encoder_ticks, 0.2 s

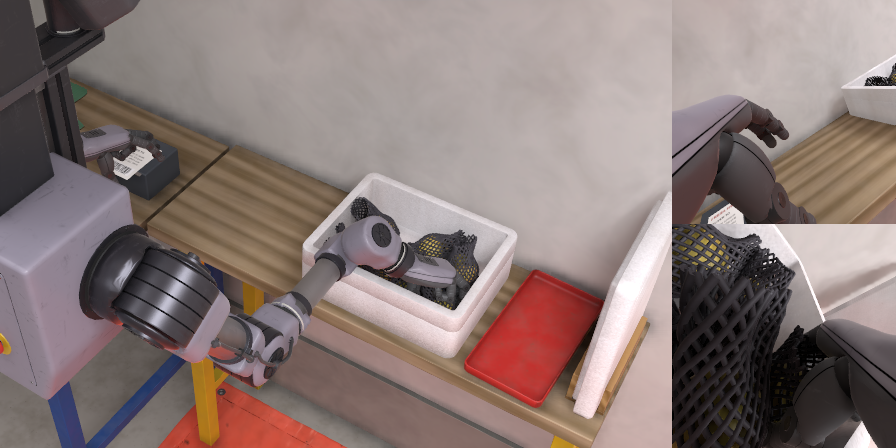R joints 26 -3 62 -48 -66 46, 603 -360 59, -9 -34 -94, 77 -62 16, 55, tips 14 10 124, 24 81 125, 5 79 125, -12 43 56, -28 40 50. L joints -7 20 130 35 -58 3, 479 241 193, 34 -32 -88, -88 21 -42, 82, tips 15 2 124, 25 -95 126, 5 -95 125, -11 -40 66, -27 -38 59. Torso joints 518. Base. Camera -519 -776 1376, 63 36 -69, 53 -85 3
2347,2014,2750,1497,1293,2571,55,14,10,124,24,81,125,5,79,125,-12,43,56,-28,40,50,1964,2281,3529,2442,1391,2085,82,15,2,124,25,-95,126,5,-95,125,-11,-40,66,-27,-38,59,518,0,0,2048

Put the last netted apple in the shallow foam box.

2347,2014,2741,1495,1301,2580,41,15,26,123,23,74,125,5,71,125,-12,43,56,-28,40,50,1964,2281,3529,2442,1391,2085,82,15,2,124,25,-95,125,5,-95,125,-11,-40,66,-27,-38,59,518,0,0,2048
